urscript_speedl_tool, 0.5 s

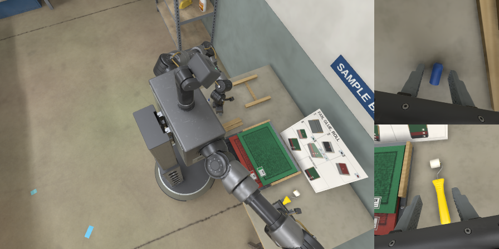R 502 1262 35, 54 77 34, 55 -2 -84, 54. L 199 1380 669, 19 98 -1, -6 0 -100, 44. Base. Camera 2161, -3 92 38, 100 3 0

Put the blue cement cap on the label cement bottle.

speedl(in_tool([0.000, 0.000, 0.000, 0.00, 0.00, 0.00]), a=5) # right
rq_move(129) # right
speedl(in_tool([0.000, -0.001, 0.008, 0.00, -0.01, 0.00]), a=5) # left
rq_move(246) # left
set_base([0.000, 0.000, 0.000])
